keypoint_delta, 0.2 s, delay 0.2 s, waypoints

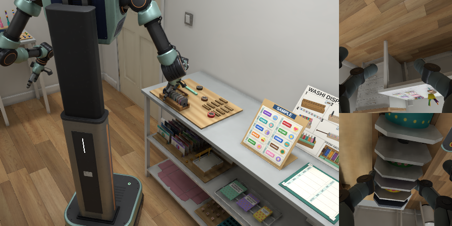R 40 883 1586, -21 95 23, -63 5 -77, 59, tips 0 -29 149, 12 71 147, -12 24 150. L -793 837 1557, -52 84 -15, 13 -9 -99, 68, tips 0 34 145, 12 -71 147, -12 -32 147. Base. Camera 943, 2 55 84, 100 -4 0

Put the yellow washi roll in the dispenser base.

R500500500508499508494501491t500492499m500507500 L500500499501499496500500505t500501501m500500500 B500500500
